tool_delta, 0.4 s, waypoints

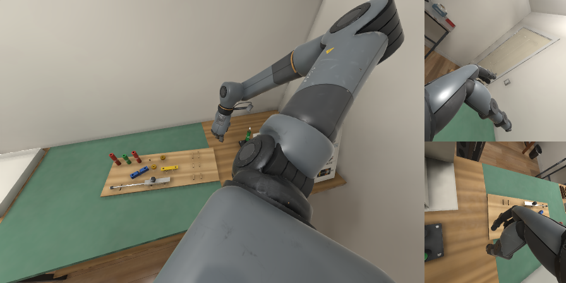R 54 493 496, 11 91 41, -50 41 -77, 20, tips 17 21 123, 26 71 125, 6 44 75, -13 40 66. L -516 130 -71, -26 2 97, 96 -11 26, 96, tips 17 13 122, 29 -106 123, 6 -107 125, -18 -107 121. Base. Head -57 48. Camera 1477, 0 74 67, 100 0 0

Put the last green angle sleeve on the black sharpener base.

R434558473494478545501t500500500i500500500m500500500r500500499 L500500500 B500500500 E501500
